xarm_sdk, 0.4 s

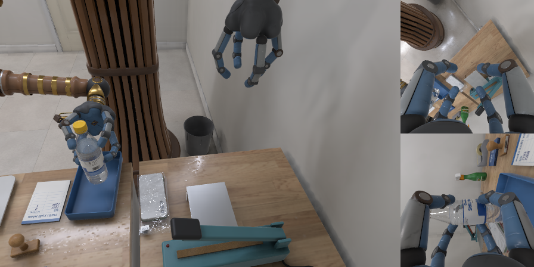R 666 -44 161, 100 2 -6, -6 71 -71, 80, tips 0 -52 178, 50 -2 179, 0 48 178, -48 0 178. L 629 378 375, -1 0 -100, -1 100 0, 69, tips 0 44 178, 44 -1 179, -1 -44 178, -45 0 179. Camera 1165 141 703, -69 17 -70, 18 98 6
right.set_servo_cartesian([665.6, -44.5, 160.8, -95.0, 44.8, -92.2])
right.set_gripper_position(346)
right.move_thumb(0.0, -51.6, 177.9)
right.move_index(50.0, -1.8, 178.9)
right.move_middle(-0.2, 47.5, 178.5)
right.move_ring(-48.2, 0.2, 178.2)
left.set_servo_cartesian([629.0, 377.7, 374.8, -180.0, -0.3, -179.2])
left.set_gripper_position(300)
left.move_thumb(0.0, 44.4, 178.3)
left.move_index(44.3, -0.6, 178.7)
left.move_middle(-0.6, -44.3, 178.4)
left.move_ring(-44.6, 0.2, 178.8)

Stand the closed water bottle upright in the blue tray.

right.set_servo_cartesian([668.3, -61.7, 160.2, -95.0, 44.9, -92.7])
right.set_gripper_position(282)
right.move_thumb(-1.0, -37.2, 173.1)
right.move_index(26.6, 10.5, 170.6)
right.move_middle(11.7, 26.4, 170.4)
right.move_ring(-23.9, -11.6, 168.6)
left.set_servo_cartesian([628.9, 377.8, 374.9, -180.0, -0.3, -179.2])
left.set_gripper_position(301)
left.move_index(44.2, -1.1, 178.6)
left.move_middle(-1.0, -44.0, 178.5)
left.move_ring(-44.9, 0.1, 178.9)
